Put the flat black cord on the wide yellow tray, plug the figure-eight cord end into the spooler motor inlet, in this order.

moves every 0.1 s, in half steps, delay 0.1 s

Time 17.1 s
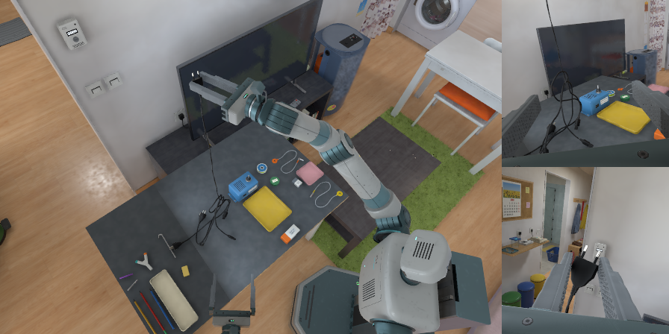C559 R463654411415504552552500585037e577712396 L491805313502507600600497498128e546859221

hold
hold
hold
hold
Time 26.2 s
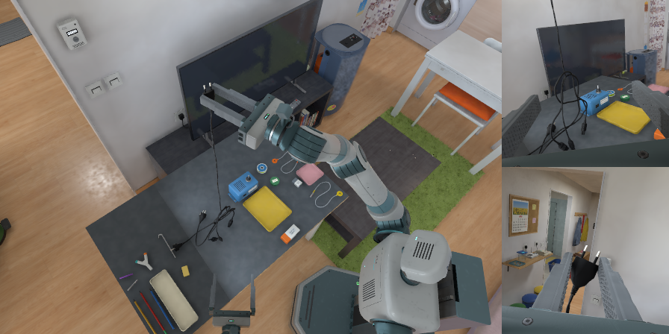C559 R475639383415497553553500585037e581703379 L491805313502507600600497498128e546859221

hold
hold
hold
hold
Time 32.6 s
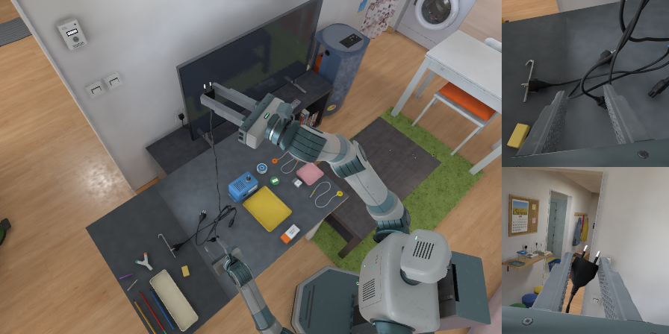C559 R475639383415497553553500585037e581703379 L464854358450559563579500562052e541858257

hold
L493506509500500500480
L484516519
L476524531
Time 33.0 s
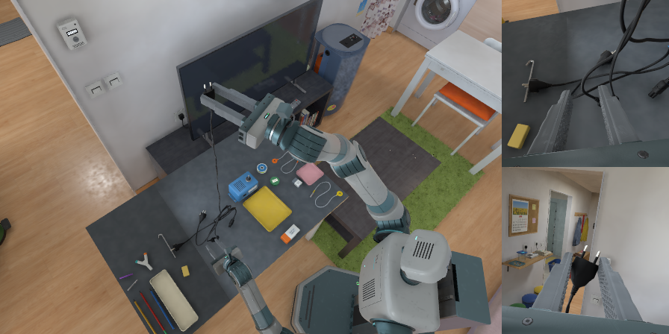C559 R475639383415497553553500585037e581703379 L463854358450559563579500562031e541858257

L471530535
L469532536
L467532537
L469528536
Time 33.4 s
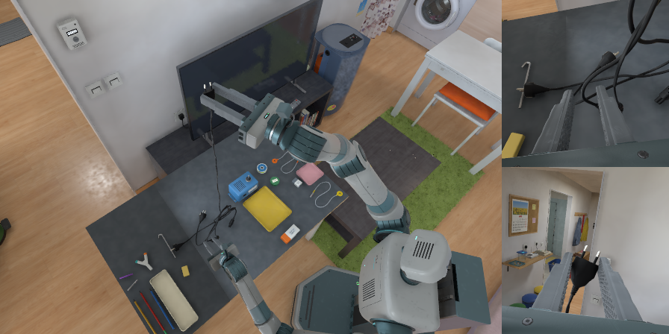C559 R475639383415497553553500585037e581703379 L459859364450559563579500562032e541857261

L474524532
L483518522
hold
hold
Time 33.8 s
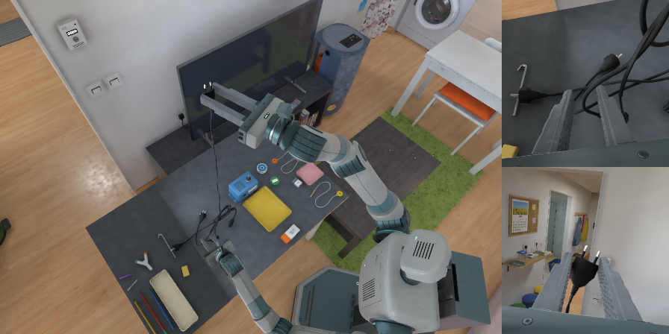C559 R475639383415497553553500585037e581703379 L455863369450559563579500562032e540855266

hold
hold
hold
hold
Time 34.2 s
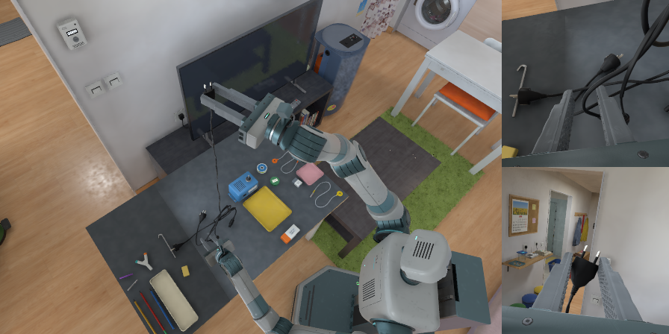C559 R475639383415497553553500585037e581703379 L455863369450559563579500562032e540855266

hold
hold
L502498499500500500468
hold
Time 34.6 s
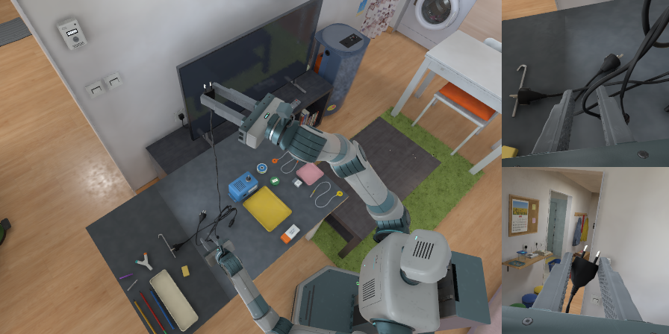C559 R475639383415497553553500585037e581703379 L455863369450559563579500562017e540855266

hold
hold
L502496499
hold
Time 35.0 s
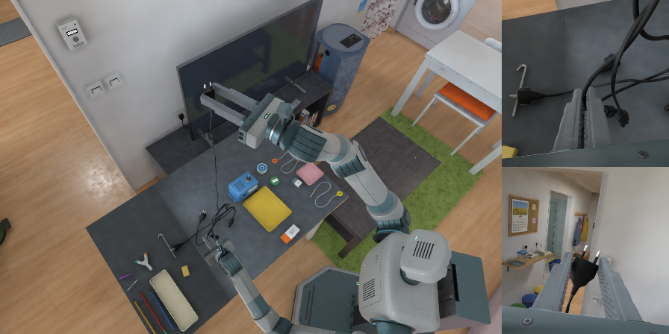C559 R475639383415497553553500585037e581703379 L455863369450559563579500562005e540855266

hold
hold
hold
hold
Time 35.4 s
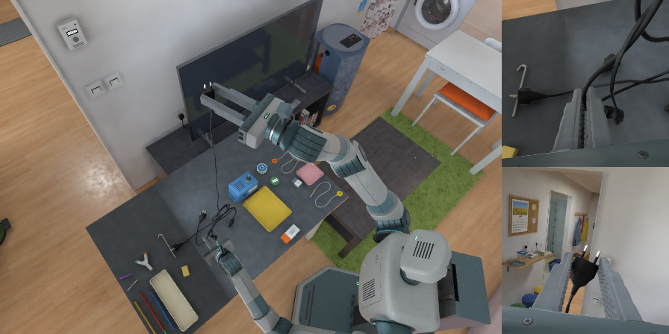C559 R475639383415497553553500585037e581703379 L455863369450559563579500562005e540855266

hold
hold
hold
hold
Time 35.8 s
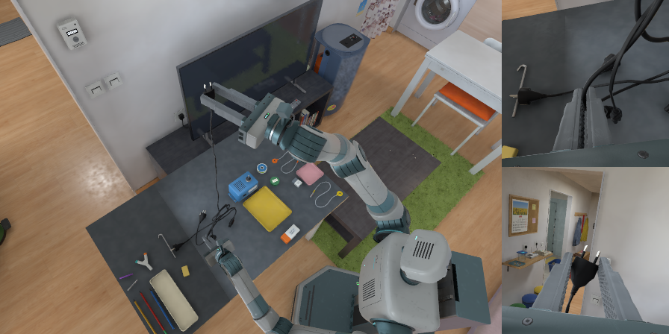C559 R475639383415497553553500585037e581703379 L455863369450559563579500562005e540855266

R511482496504500505500 L501506491
R516464492506500510500 L502514484
R523446487510500515500 L501522476
R526438485512500519500 L502526473
